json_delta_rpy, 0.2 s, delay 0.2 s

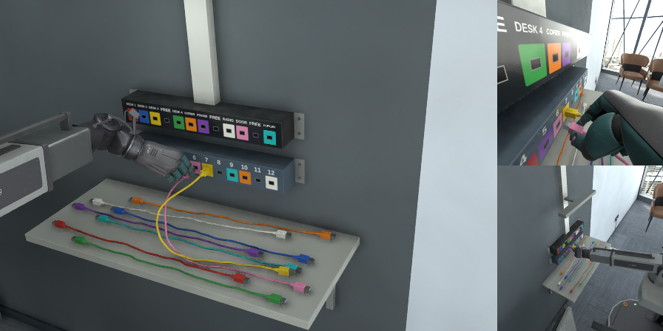R 771 -11 149, 57 -8 -82, 0 -100 10, 0, tips 18 44 121, 16 68 123, 7 32 70, -8 29 63, -17 31 56. Base. Camera -254 -810 820, 76 45 -46, 49 -87 -5

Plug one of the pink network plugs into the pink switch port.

{"arm": {"position": {"x": 2.6, "y": 0.7, "z": -1.3}, "rotation": {"roll": -0.3, "pitch": 2.0, "yaw": 0.8}}}
